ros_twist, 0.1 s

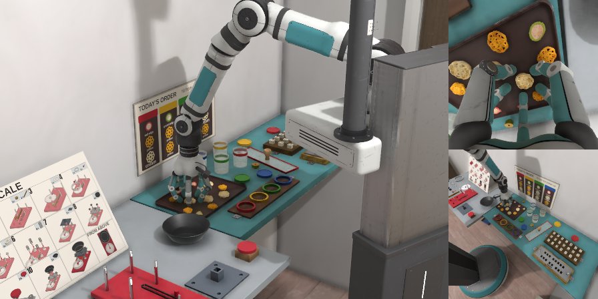R 542 292 24, 0 0 -100, 79 62 0, 50, tips 0 -33 146, 31 -10 146, 19 27 147, -19 27 147, -31 -10 146. Base. Camera -1065 1154 971, 78 -48 -40, -53 -85 -1

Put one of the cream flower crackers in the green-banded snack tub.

twist: {linear: {x: -0.002, y: 0.003, z: -0.010}, angular: {x: 0.00, y: 0.00, z: 0.00}}
gripper: {position: 0.050}
thumb: {thumb_x: 0.000, thumb_y: 0.000, thumb_z: 0.000}
index: {index_x: 0.000, index_y: 0.000, index_z: 0.000}
middle: {middle_x: 0.000, middle_y: 0.000, middle_z: 0.000}
ring: {ring_x: 0.000, ring_y: 0.000, ring_z: 0.000}
little: {little_x: 0.000, little_y: 0.000, little_z: 0.000}
cmd_vel: {linear: {x: 0.000, y: 0.000}, angular: {z: 0.00}}
